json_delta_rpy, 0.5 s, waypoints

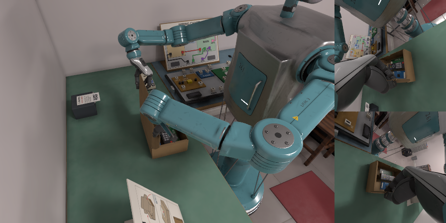R 542 -182 190, 33 16 -93, -79 59 -17, 2, tips 13 36 123, 19 48 125, 5 59 124. L 520 111 188, 34 -12 -93, 69 70 17, 1, tips 14 -36 123, 20 -48 124, 5 -57 124. Base. Camera 600 581 728, -18 -72 -67, -97 23 1

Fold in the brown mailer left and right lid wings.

{"right": {"position": {"x": -16.6, "y": 5.4, "z": 0.3}, "rotation": {"roll": 2.6, "pitch": 4.6, "yaw": -12.7}, "grip": 0.00, "thumb": {"thumb_x": 6.8, "thumb_y": 25.2, "thumb_z": -9.9}, "index": {"index_x": 0.0, "index_y": -17.5, "index_z": -8.4}, "middle": {"middle_x": 0.2, "middle_y": -5.5, "middle_z": -2.1}}, "left": {"position": {"x": -16.0, "y": -7.7, "z": 0.0}, "rotation": {"roll": -3.5, "pitch": 3.7, "yaw": 12.9}, "grip": 0.00, "thumb": {"thumb_x": 4.4, "thumb_y": -20.8, "thumb_z": -8.2}, "index": {"index_x": -0.8, "index_y": 14.1, "index_z": -7.3}, "middle": {"middle_x": -0.2, "middle_y": 5.6, "middle_z": -2.5}}, "base": {"forward": -0.1, "left": 0.0, "turn_left": 0.0}}
